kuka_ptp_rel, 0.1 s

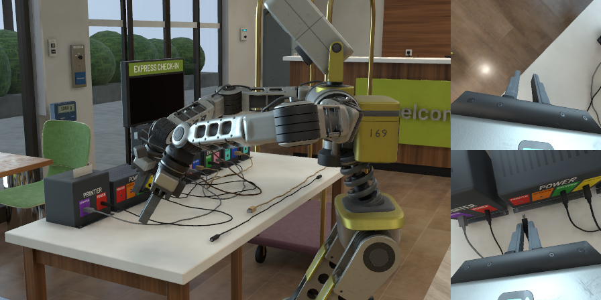R joints 91 4 -105 64 66 -76 91, 604 -35 77, 45 -21 -87, -42 -91 0, 11. L joints 111 70 -120 111 -112 59 -124, 500 348 115, 50 7 -87, 14 -99 0, 24. Torso joints 388. Base. Camera 218 1598 523, 8 -98 -20, -100 -8 0

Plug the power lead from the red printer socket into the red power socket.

R: PTP_REL {A1 -0.80, A2 -0.39, A3 -0.28, A4 -1.63, A5 -0.19, A6 0.98, A7 -0.74}
R: GRIP(0.0)
